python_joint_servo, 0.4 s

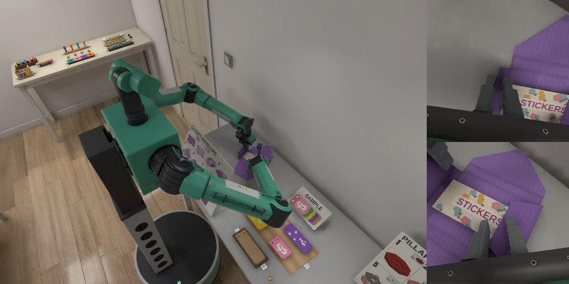R joints 57 40 -93 98 -144 32 24, 607 -90 26, 48 48 -74, 80 -59 13, 24. L joints 70 17 -96 82 -118 79 88, 615 44 45, 14 11 -98, 30 -95 -6, 12. Torso joints 724. Base. Camera -78 -850 1234, 33 62 -71, 84 -53 -8
right.servo_j([1.001, 0.702, -1.625, 1.717, -2.509, 0.557, 0.414])
right.gripper.move(0.024)
left.servo_j([1.216, 0.293, -1.676, 1.430, -2.066, 1.379, 1.538])
left.gripper.move(0.012)
torso.move(0.724)
base.move(0.000, 0.000, 0.000)

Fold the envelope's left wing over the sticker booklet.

right.servo_j([0.996, 0.695, -1.629, 1.705, -2.516, 0.565, 0.413])
left.servo_j([1.216, 0.286, -1.675, 1.419, -2.064, 1.377, 1.529])
